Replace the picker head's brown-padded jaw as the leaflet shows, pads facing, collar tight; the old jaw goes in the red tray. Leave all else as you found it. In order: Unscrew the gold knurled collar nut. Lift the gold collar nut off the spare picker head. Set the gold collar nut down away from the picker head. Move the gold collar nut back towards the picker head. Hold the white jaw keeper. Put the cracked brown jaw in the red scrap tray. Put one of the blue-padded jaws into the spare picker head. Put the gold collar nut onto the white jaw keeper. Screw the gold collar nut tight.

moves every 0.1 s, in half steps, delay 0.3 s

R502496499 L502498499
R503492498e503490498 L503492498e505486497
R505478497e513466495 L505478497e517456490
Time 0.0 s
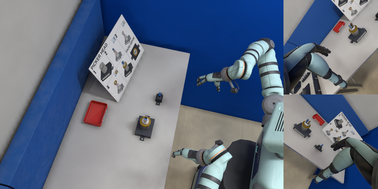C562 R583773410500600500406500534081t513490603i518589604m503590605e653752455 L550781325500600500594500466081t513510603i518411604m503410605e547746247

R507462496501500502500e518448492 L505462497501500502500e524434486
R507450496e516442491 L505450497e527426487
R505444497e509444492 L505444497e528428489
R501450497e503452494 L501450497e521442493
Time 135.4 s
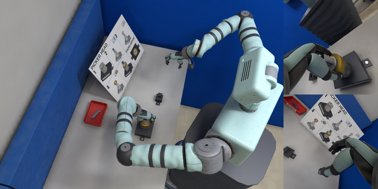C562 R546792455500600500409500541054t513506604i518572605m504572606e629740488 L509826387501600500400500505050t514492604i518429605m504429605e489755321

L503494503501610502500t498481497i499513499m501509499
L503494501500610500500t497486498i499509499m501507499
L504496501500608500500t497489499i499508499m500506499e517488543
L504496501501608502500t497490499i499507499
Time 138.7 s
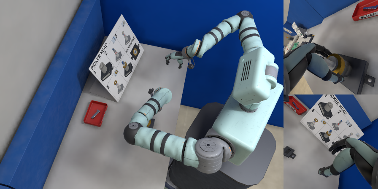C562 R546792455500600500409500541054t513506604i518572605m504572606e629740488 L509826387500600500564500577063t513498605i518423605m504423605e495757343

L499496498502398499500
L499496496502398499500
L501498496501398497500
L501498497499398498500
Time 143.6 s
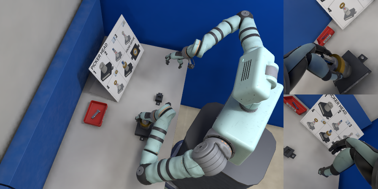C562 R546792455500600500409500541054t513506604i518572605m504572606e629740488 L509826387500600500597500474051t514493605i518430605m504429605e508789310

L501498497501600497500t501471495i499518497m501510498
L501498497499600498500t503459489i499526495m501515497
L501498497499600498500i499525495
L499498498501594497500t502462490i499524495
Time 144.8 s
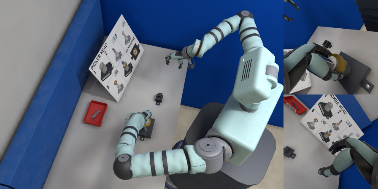C562 R546792455500600500409500541054t513506604i518572605m504572606e629740488 L509826387499600499444499417051t515493605i518430605m503430605e487746306

L501496502500600500500t498468493i500522496m500513497e507508585
L503496501500600500500t498459488i500528494m501516496
L502496499498596501500t496461488
L501496497498580501500t492463490i500527495m502513497
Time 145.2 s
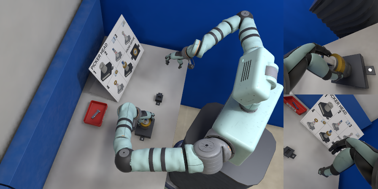C562 R546792455500600500409500542054t513506604i518572605m504572606e629740488 L509826387500600500407500463051t515493605i517429605m503429605e488753317

L501496497501558502500t487468492i501523496m502511498
L501494497501532502500t482475495i502519498m503509499
Lt481483497i502513499m503507499
Lt484488498i503510499m503506499
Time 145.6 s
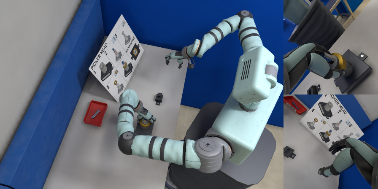C562 R546792456500600500409500541054t513506604i518572605m504572606e629740488 L509826387501600500407501537048t524490604i516429605m502431605e490753332

Lt488491499i502508500m502505499
Lt493494500i501505500m501503500
Lt503498500i499502500m499501500
Lt505500500i499500500m499499500
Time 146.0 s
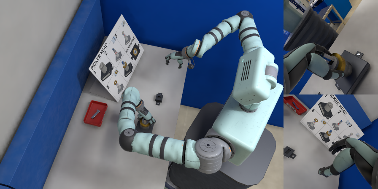C562 R546792455500600500409500541054t513506604i518572605m504572606e629740488 L509826387500600500412500548050t519492605i516428605m503430606e491753335

Lt504500500i499499500m499499500
Lt503501500i500498500m500498500
Lt502502500i500498500m500497500
Lt500508500i500493500m500493500
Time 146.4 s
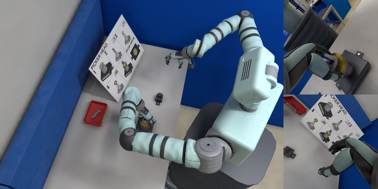C562 R546792455500600500409500541054t513506604i518572605m504572606e629740488 L509826388500600500413500549053t516493605i517427605m503429606e491753335

Lt497511500i501488500m500489500
Lt495514499i501488499m501485500
L501498497t495511498i501492498m501488499
Lt497506498i501497499
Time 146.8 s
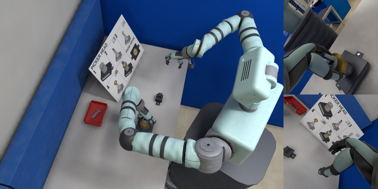C562 R546792455500600500409500541054t513506604i518572605m504572606e629740488 L509825387500600500413500549059t519496605i516424605m503425606e491753335

Lt498502499
hold
hold
hold
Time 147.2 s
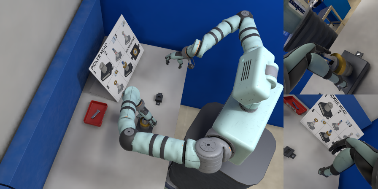C562 R546792455500600500409500541054t513506604i518572605m504572606e629740488 L509826387500600500413500549081t514510603i517414605m504410605e491753335

hold
L501492497
L501474497
L501458497500492500500
L501452497500468500500e486466479
L499450498500446500500
L499442498500430500500
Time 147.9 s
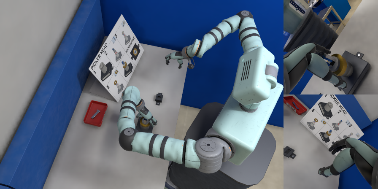C562 R546792455500600500409500541054t513506604i518572605m504572606e629740488 L509823387500600500413500549081t513511603i518412605m504410605e490752335

L499438496501420497500
L495440491501418497500
L490448484499418498500e495460417
L480460473499418498500e502460412
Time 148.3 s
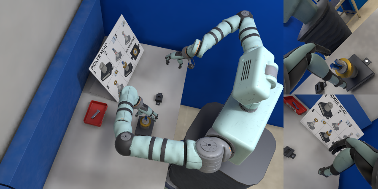C562 R546792455500600500409500541054t513506604i518572605m504572606e629740488 L509812387499600500401499515081t513511603i518412605m504410605e487744326

L471470466502418499500e509462407
L464476460502418499500
L460480455500418500500
L460482453500418500500
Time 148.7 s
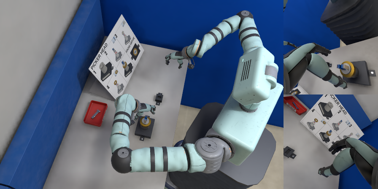C562 R546792455500600500409500541054t513506604i518572605m504572606e629740488 L506802384500600499411500454081t513511603i518412605m504410605e486735307

L460482455500418500500
L461480457500420500500
L461480457500420500500
L464482458500422500500
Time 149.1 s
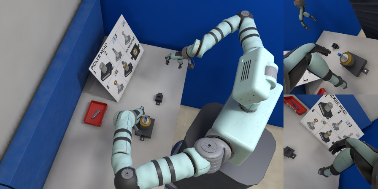C562 R546792455500600500409500541054t513506604i518572605m504572606e629740488 L498798376500600500448499414081t513511603i518412605m504410605e491727288

L467484461500428500500
L475486471500444500500
L482488481501462502500
L492494490501482502500
